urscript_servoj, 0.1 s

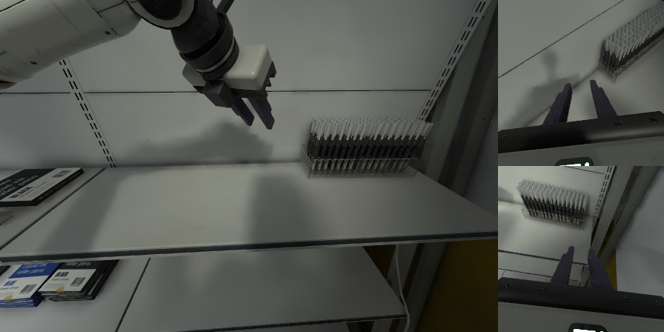R joints 111 83 -49 105 104 -101 11, 405 -405 1313, 70 23 -67, 31 -95 0, 30. L joints 125 38 -84 108 85 -79 57, 523 83 1263, 70 -23 -67, -31 -95 0, 40. Torso joints 374. Base. Head 13 31. Camera 158 21 1367, 84 20 -51, 23 -97 0
servoj([1.9457, 1.4560, -0.8629, 1.8327, 1.8150, -1.7620, 0.1983]) # right
rq_move(196) # right
servoj([2.1733, 0.6648, -1.4701, 1.8924, 1.4887, -1.3769, 0.9949]) # left
rq_move(176) # left
set_torso([0.374])
set_base([0.000, 0.000, 0.0000])
set_head([0.2296, 0.5403])

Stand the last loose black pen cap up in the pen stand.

halt
